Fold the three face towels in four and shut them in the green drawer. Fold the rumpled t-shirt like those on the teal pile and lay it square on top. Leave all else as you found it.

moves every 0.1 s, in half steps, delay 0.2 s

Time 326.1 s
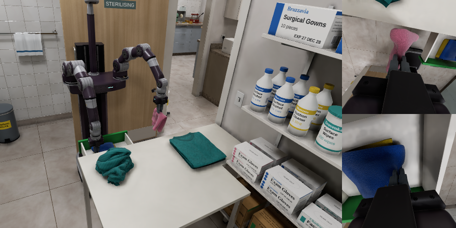C528 R401773581500600500415500448007e381653605 L503708635500600500414500449010e464605670

R503462505
R503452505500500502500
R505448505
R507448505
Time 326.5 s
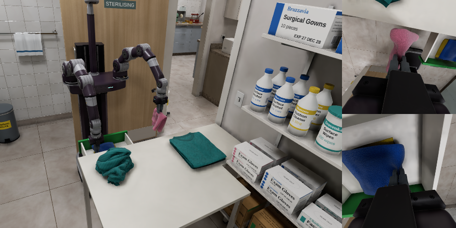C528 R401767581500600500414500448007e382645606 L503709635500600500414500449010e464605670

R513450508
R518452514
R521452516
R523454517
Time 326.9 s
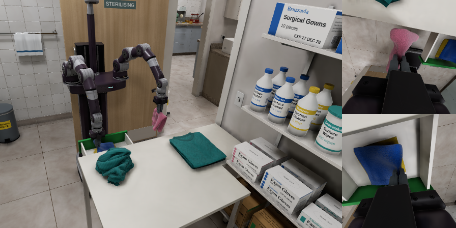C528 R404756583499600500414499448007e383636608 L503709635500600500414500449010e464605670

R522454514
R516452511
R509448506
R502446502
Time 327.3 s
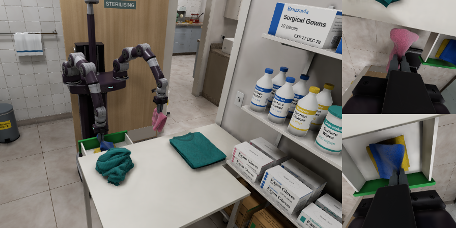C528 R409747586499600500414499448007e384629612 L503709635500600500414500449010e464605670

R498442500
R494442497
R487460495
R479482490
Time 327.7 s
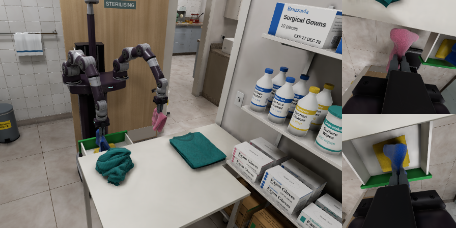C528 R410734586500600500415500448007e382618615 L503709635500600500414500449010e464605670

R467494482
R456500475
R457502478
R470500484
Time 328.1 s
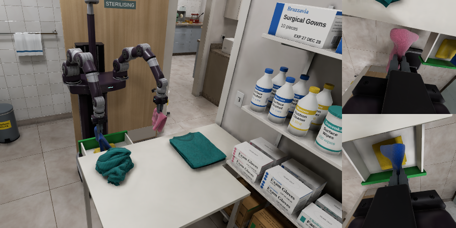C528 R406730584500600500415500448007e379616614 L503709636500600500414500449010e464605670

R485498493
R494498499
hold
hold
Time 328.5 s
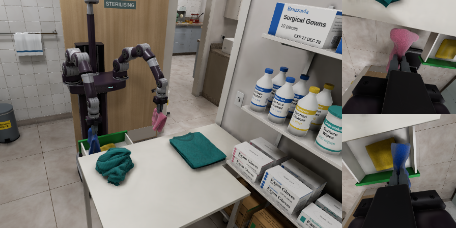C528 R399730580499600500415500448007e375616611 L503708635500600500414500449010e464605670

hold
R504508503
R509518506
R515526509
